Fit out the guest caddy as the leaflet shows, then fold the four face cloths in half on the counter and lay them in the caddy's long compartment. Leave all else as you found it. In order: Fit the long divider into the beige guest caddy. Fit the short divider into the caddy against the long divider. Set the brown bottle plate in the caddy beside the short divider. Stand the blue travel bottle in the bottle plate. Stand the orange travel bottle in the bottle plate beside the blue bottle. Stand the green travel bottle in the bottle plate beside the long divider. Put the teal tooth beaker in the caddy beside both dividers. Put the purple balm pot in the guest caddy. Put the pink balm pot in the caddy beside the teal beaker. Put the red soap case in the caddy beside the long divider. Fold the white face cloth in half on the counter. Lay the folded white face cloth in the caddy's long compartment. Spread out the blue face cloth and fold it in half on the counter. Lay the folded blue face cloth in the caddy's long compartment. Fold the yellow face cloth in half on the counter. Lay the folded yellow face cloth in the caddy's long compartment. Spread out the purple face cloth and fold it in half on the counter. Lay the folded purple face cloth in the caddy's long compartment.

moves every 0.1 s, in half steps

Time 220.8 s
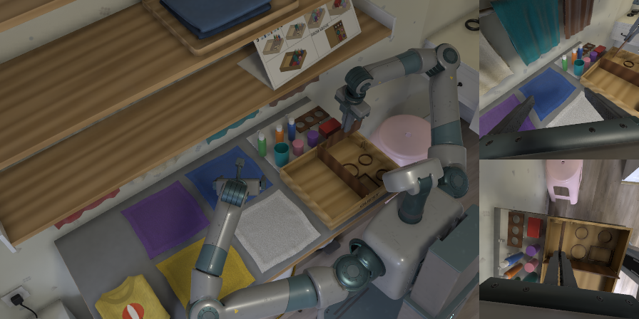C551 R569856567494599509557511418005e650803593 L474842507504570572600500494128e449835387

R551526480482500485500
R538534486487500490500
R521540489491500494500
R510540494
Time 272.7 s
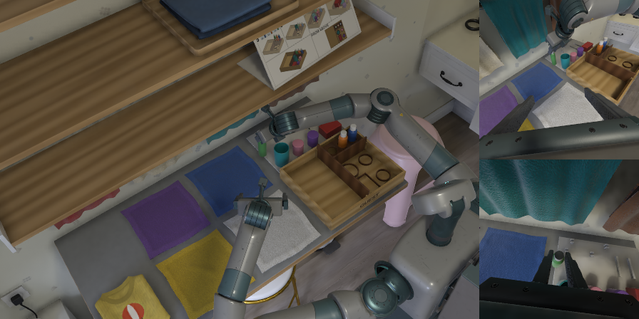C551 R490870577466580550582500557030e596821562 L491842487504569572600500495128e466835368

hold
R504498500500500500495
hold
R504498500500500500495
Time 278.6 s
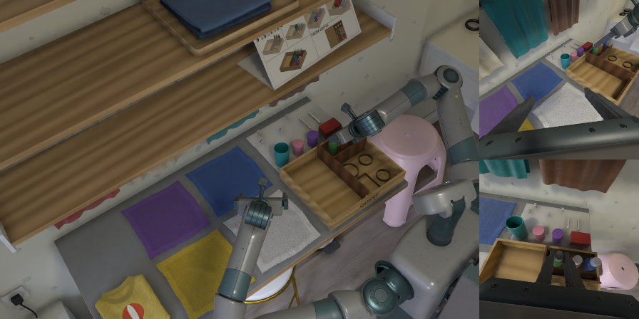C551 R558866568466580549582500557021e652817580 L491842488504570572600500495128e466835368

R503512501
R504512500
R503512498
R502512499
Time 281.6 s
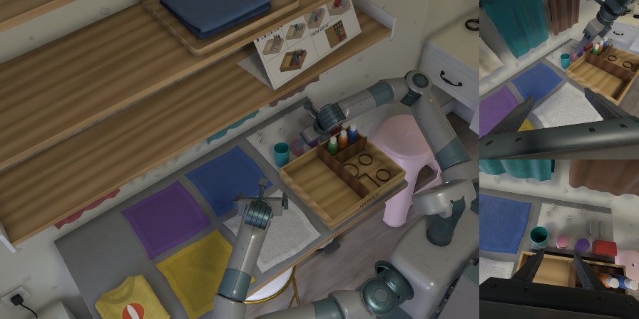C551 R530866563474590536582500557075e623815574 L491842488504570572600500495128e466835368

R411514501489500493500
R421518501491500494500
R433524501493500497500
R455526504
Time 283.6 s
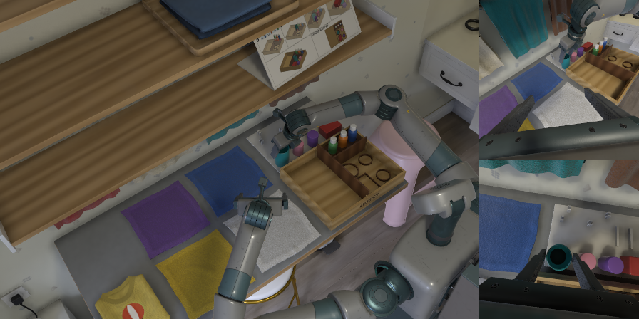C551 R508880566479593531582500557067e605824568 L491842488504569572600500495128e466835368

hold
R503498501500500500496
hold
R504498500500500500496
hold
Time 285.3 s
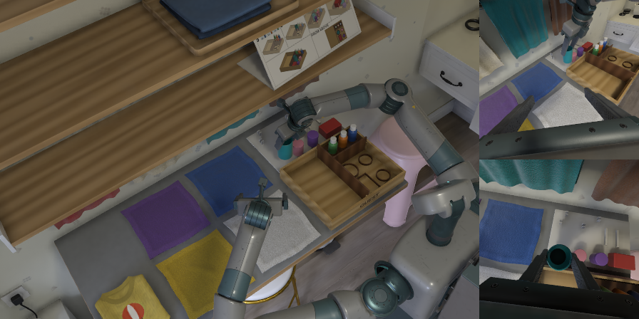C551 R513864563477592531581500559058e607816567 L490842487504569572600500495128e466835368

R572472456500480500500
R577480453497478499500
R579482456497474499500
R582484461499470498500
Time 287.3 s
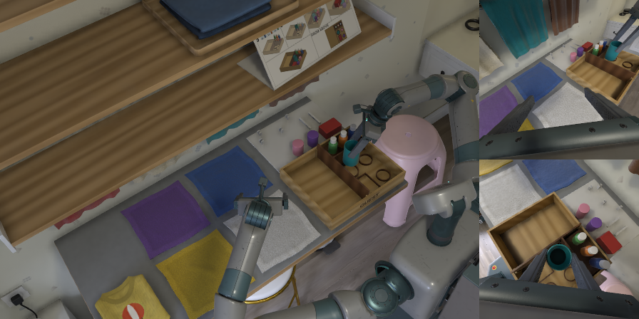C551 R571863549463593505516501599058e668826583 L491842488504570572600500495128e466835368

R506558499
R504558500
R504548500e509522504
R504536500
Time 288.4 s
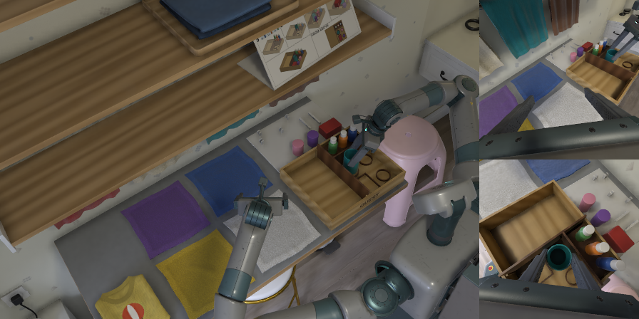C551 R572875549463593505516501599058e671832584 L491842488504570572600500495128e466835368

hold
hold
hold
R500500500
R499504498
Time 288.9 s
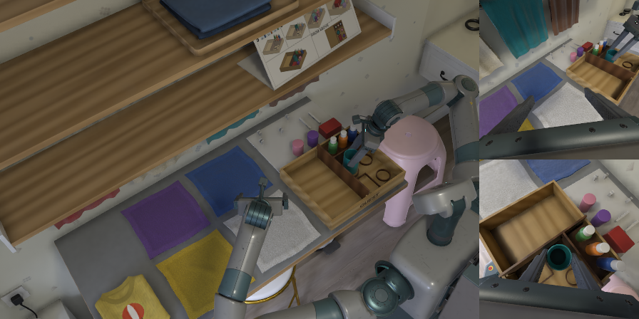C551 R572875549463593505516501599058e670832584 L491842488504570572600500495128e466835368

R497508499
R499510498
R500510500
R502510499
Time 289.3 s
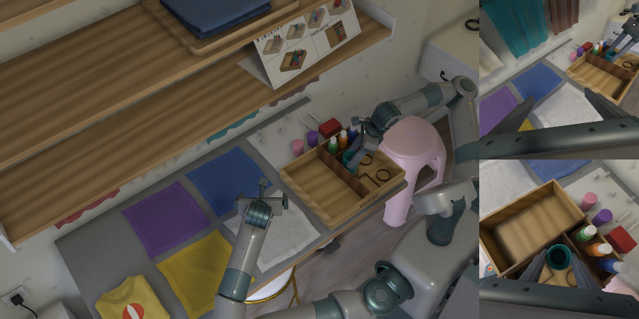C551 R571878549463593505516501599058e670833584 L491842488504570572600500495128e466835368

R502512499
R502512499
R502512499
hold
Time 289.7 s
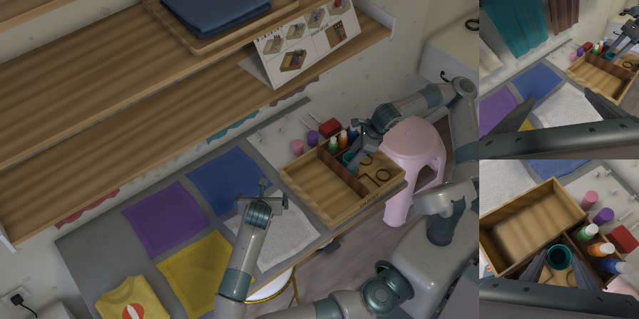C551 R571879549463593505516501599058e670834584 L491841488504569572600500495128e466835368

R502498499
hold
hold
hold
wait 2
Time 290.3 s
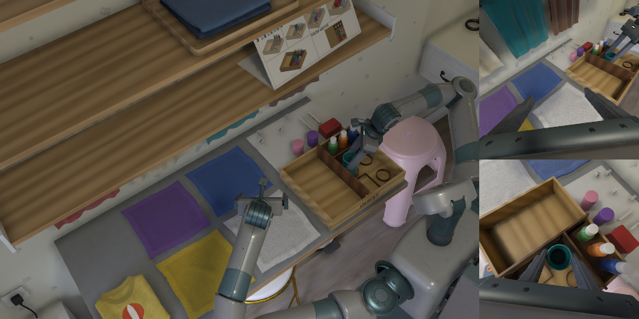C551 R571879549463593505516501599058e670834584 L491842488504570572600500495128e466835368

R502498499501500502510
R502498499501500502506
hold
hold
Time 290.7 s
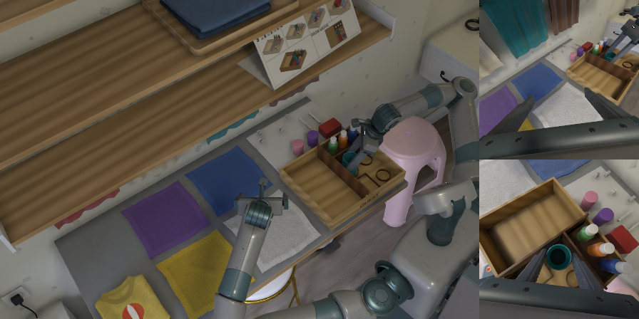C551 R571879549462592505516501599064e670834584 L491842488504570572600500495128e466835368

R502496499
R503488498
R503476498
R504462500
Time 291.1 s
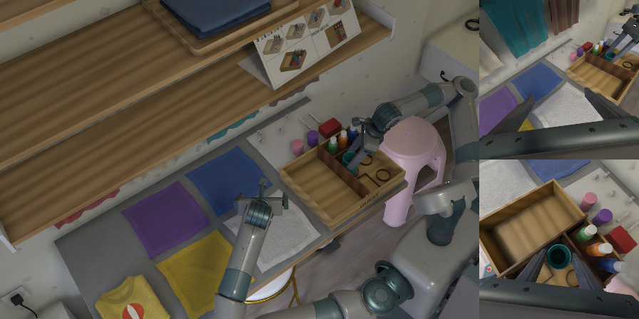C551 R571877549462592505516501599064e670834584 L491842488504570572600500495128e466835368

R504450502500502500500
R494446513501512497500
R482448525501524497500
R474452535501532497500
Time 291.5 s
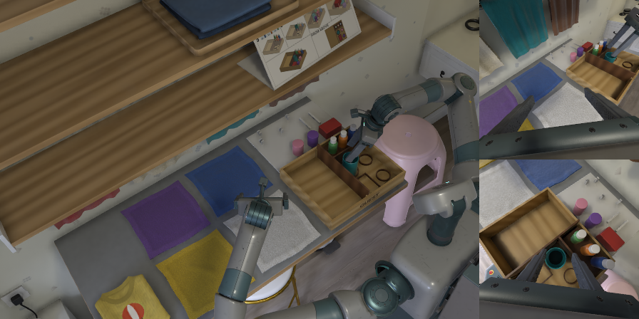C551 R570868552464593509524500597064e668829583 L491841488504570572600500495128e466835368

R470456539501536497500
R468462543501538497500
R466472544502540499500e456468494
R464484545500540500500
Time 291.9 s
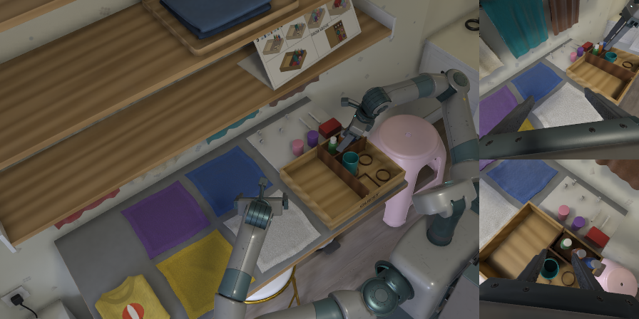C551 R564863559468593516545500589064e660823582 L491842488504570572600500495128e466835368

R463492546500540500500
R461496547500538500500
R461498547500538500500
R463498546500538500500
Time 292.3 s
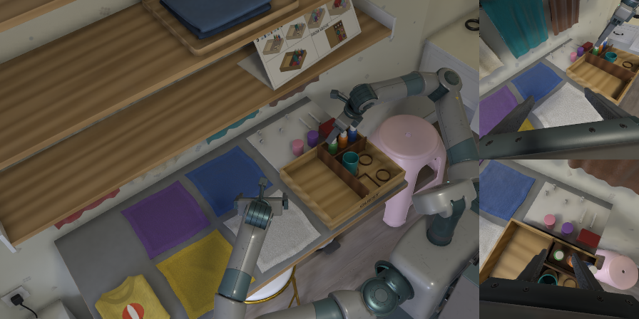C551 R558862566473594522563500578064e653821582 L491842488504570572600500495128e466835368

R464498545500538500497
R465500547500538500500
R464504545500536500500
R464522545500526500500
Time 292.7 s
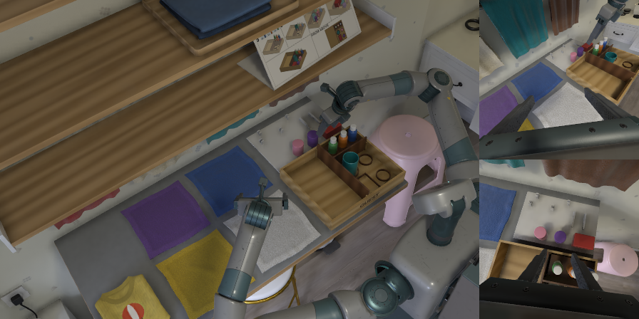C551 R550863575479594527580500560061e644820581 L491842488504570572600500495128e466835368

R466538544
R468552543
R471560541
R475564536e484532505
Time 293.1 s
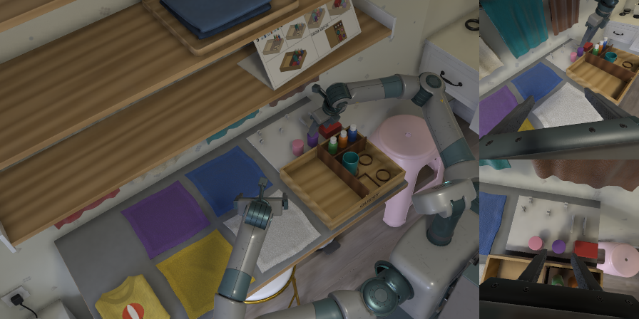C551 R544872583481594528582500557061e639824581 L491842488504570572600500495128e466835368

R478568530
R484564524
R488560519
R492546514
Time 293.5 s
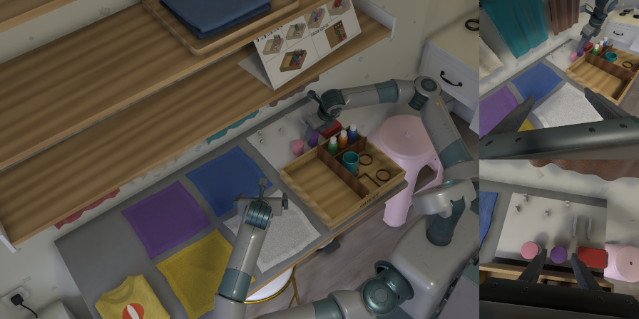C551 R541883587480594528582500557061e638829582 L491842488504570572600500495128e466835368

R496534509
hold
R501506502
hold
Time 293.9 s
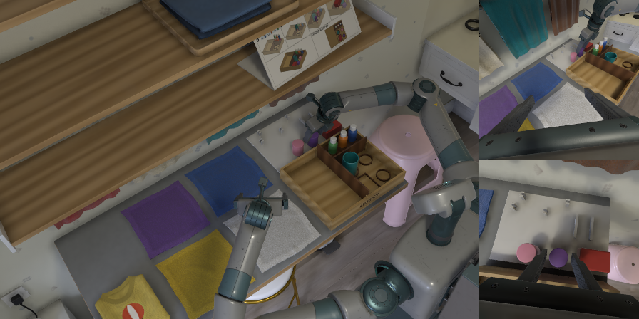C551 R540886588480594528582500557061e638832582 L491842488504569572600500495128e466835368

hold
hold
R502498499500500500495
hold
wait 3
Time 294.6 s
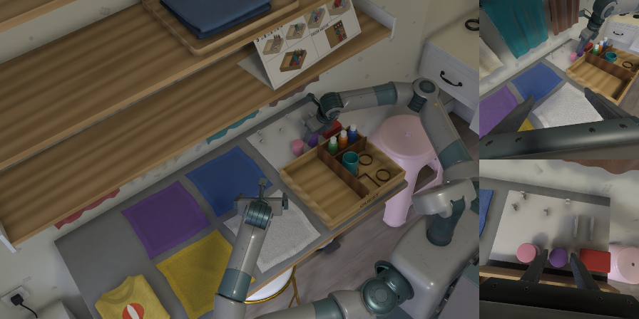C551 R540886588480594528582500557056e637832582 L491842488504570572600500495128e466835368

R502498499501500502495
hold
R503498501500500500495
hold
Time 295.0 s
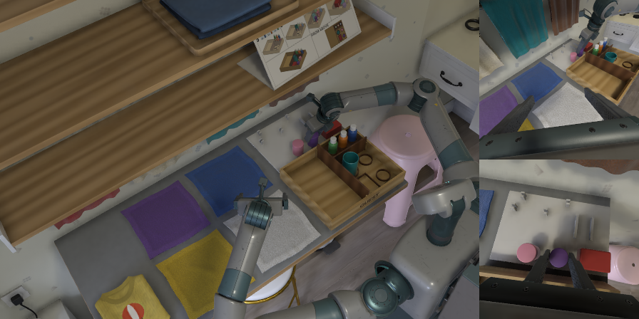C551 R540886588480594528582500557047e638832582 L491842488504570572600500495128e466835368

R504498500500500500495
hold
R503498498500500500495
hold
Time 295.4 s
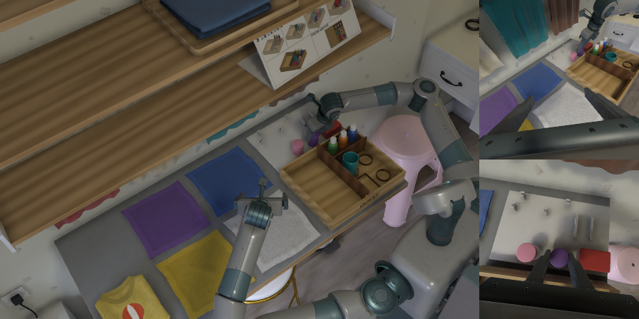C551 R541886588480594528582500557044e638832582 L491842488504570572600500495128e466835368

hold
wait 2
R502488499
R502474499
R502454499
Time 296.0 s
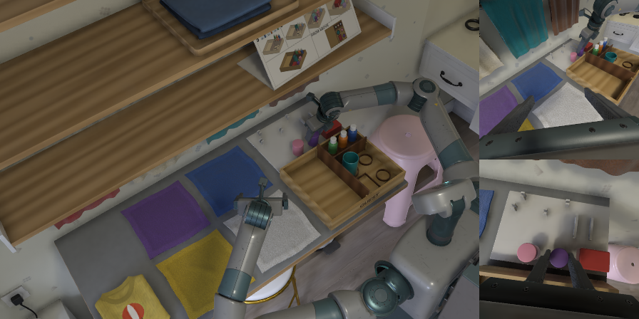C551 R540885588480594528582500557044e637831582 L491842488504570572600500495128e466835368

R503438498
R510424494
R519416486
R529414478
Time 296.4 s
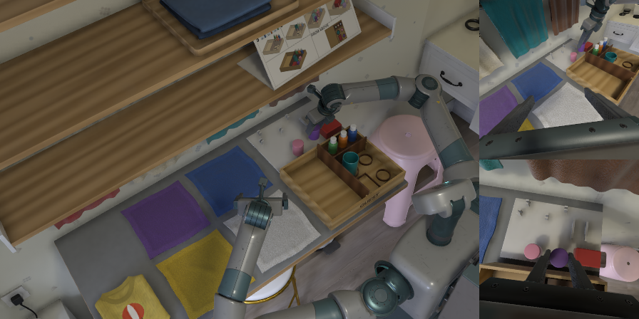C551 R541873587480594528582500557044e638826581 L491842488504570572600500495128e466835368

R538416470
R545420466
R547424462500502500500
R551440461500508500500
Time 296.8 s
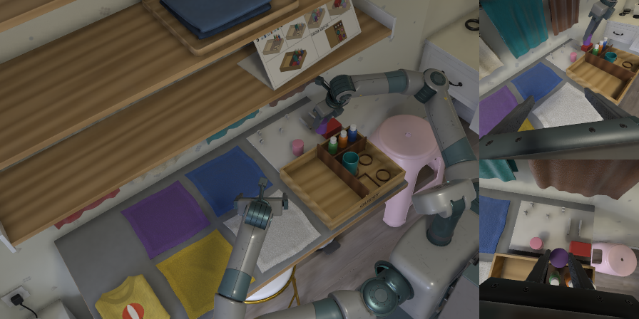C551 R548860582480594528582500557044e642818580 L491842488504569572600500495128e466835368

R558458460500518500500
R561478458500528500500e525472494
R566488455499534498500e527464490
R568496454499538498500e530450484
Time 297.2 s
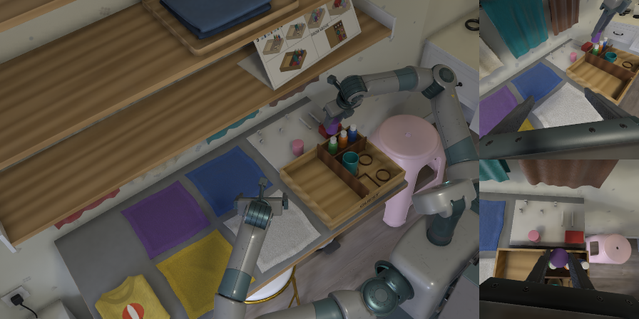C551 R558855575484594531589500545044e647813579 L491842488504570572600500495128e466835368

R569498453499540498500e530454484
R567498452500540500500e530448479
R567500452498540501500e528454481
R566502455497538499500e523462484
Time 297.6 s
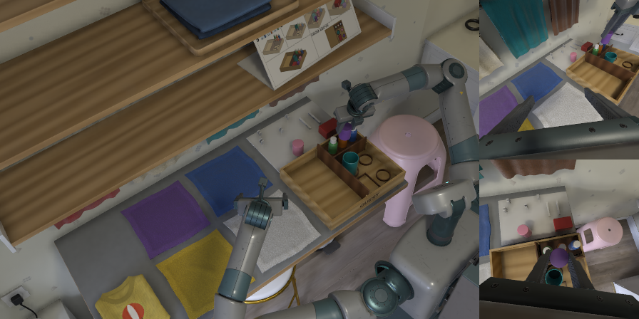C551 R569854566491593534597500523044e652804575 L491842488504570572600500495128e466835368

R564506456497538499500e519474488
R560512461499538498500e515472486
R557516463500540500500e516464481
R555520464500540500500e513468483
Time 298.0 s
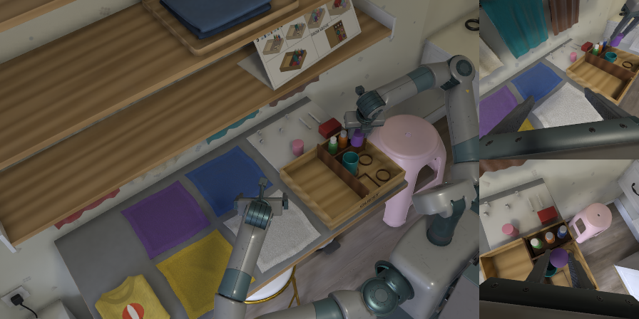C551 R578856560499594535600500503044e656798573 L491842488504570572600500495128e466835368

R556520461500540500500e509478488
R557520463499538498500e507488493
R555520464497538499500e507490493
R555520464497540499500
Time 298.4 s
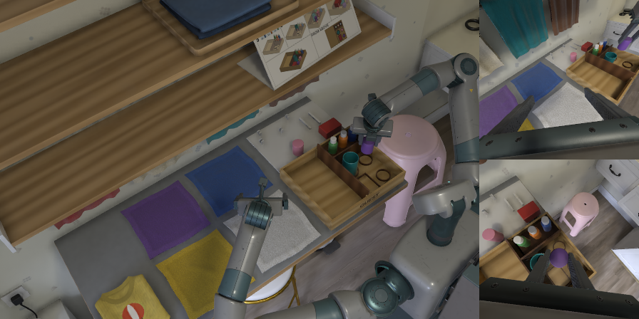C551 R588860553508594534597500477044e658795571 L491842488504570572600500495128e466835368

R554520462500540500500
R554522462500540500500
R554522462500538500500
R547530466498534501500
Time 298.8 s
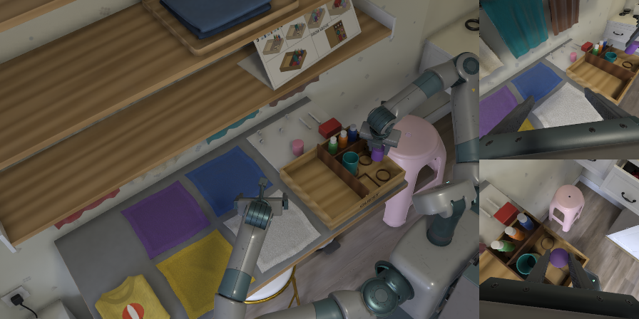C551 R597864547515594531589501455044e660793570 L491842488504569572600500495128e466835368

R541538470500530500500
R526538482499520498500
R515534491499512498500e491508505
R509534495
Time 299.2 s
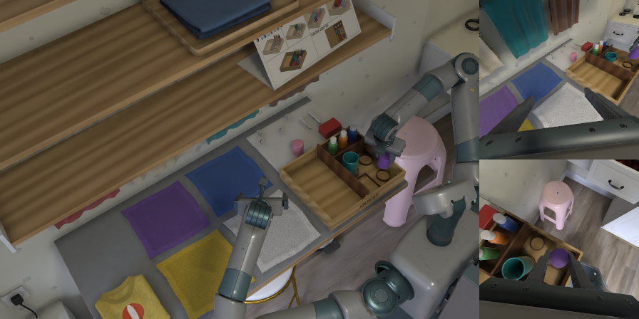C551 R602871543520594529582500443044e659794570 L491842488504570572600500495128e466835368

R507540496498504501500
R507546496500504500500
R507548496500504500500
R504542495500504500500
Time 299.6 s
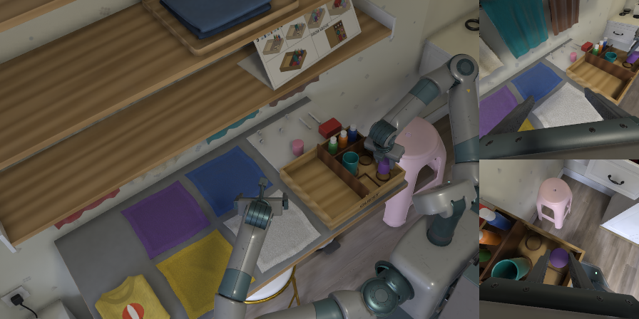C551 R603878543521594528581500441044e657798572 L491842488504570572600500495128e466835368

R505530497
R505516497
R503506498
hold
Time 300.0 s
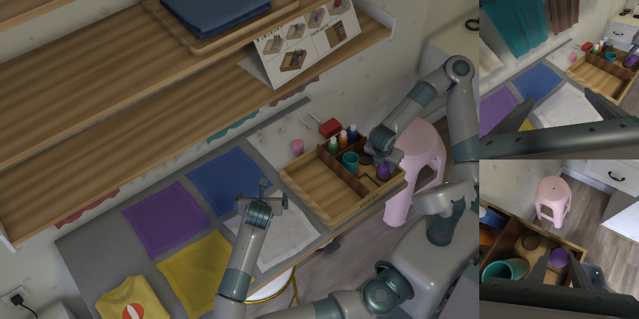C551 R604882542521594527580500440044e656800573 L491842488504570572600500495128e466835368

hold
hold
R503500501
R505504504
R507508503
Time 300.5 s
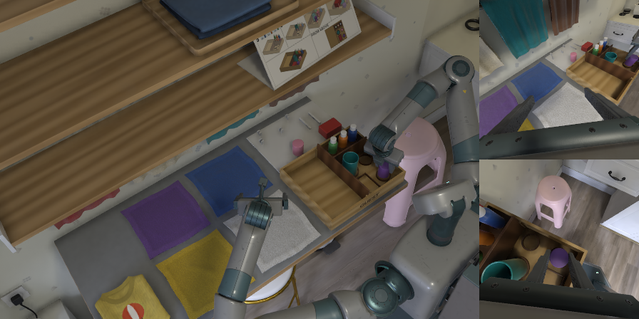C551 R604883543521594527580500440044e656800574 L491842488504569572600500495128e466835368

R507510503
R504510500e498502501
R502510499
R502510499
